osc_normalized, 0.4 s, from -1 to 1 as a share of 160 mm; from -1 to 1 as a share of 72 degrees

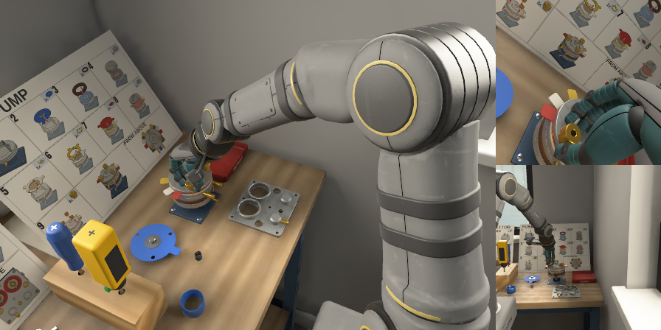R 476 -204 105, -2 1 -100, 97 -25 -2, 21, tips 13 22 105, 21 56 105, 5 55 105. Base. Camera 143 204 638, 33 -64 -69, -90 -43 -3

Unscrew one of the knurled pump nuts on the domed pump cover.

[-0.002, 0.006, 0.002, -0.004, 0.004, -0.359, 0.47, 0.000, 0.000, 0.000, 0.000, 0.000, 0.000, 0.000, 0.000, 0.000, 0.000, 0.000, 0.000]
